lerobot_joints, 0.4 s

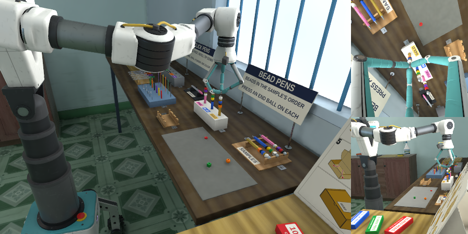R joints 80 14 -74 69 74 -97 -76, 704 -43 122, 0 0 -100, -62 78 0, 7, tips 0 -8 167, 9 6 167, -9 5 167. Torso joints 345. Base. Camera 332 -883 506, 19 87 -46, 98 -22 0
{"j1.pos": 80.1, "j2.pos": 13.5, "j3.pos": -74.0, "j4.pos": 68.9, "j5.pos": 73.7, "j6.pos": -97.5, "j7.pos": -75.9, "grip.pos": 4, "thumb_x.pos": 0.0, "thumb_y.pos": -7.7, "thumb_z.pos": 166.8, "index_x.pos": 9.3, "index_y.pos": 5.7, "index_z.pos": 167.2, "middle_x.pos": -9.3, "middle_y.pos": 5.3, "middle_z.pos": 167.1, "t1.pos": 345.3, "forward.pos": 0.0, "left.pos": 0.0, "turn_left.pos": 0.0}

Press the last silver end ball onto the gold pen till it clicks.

{"j1.pos": 79.1, "j2.pos": 13.5, "j3.pos": -74.4, "j4.pos": 68.7, "j5.pos": 73.0, "j6.pos": -96.4, "j7.pos": -76.0, "grip.pos": 0, "thumb_x.pos": 0.0, "thumb_y.pos": -5.7, "thumb_z.pos": 166.0, "index_x.pos": 5.5, "index_y.pos": 3.9, "index_z.pos": 164.9, "middle_x.pos": -5.5, "middle_y.pos": 3.6, "middle_z.pos": 165.0, "t1.pos": 345.3, "forward.pos": 0.1, "left.pos": 0.0, "turn_left.pos": 0.0}
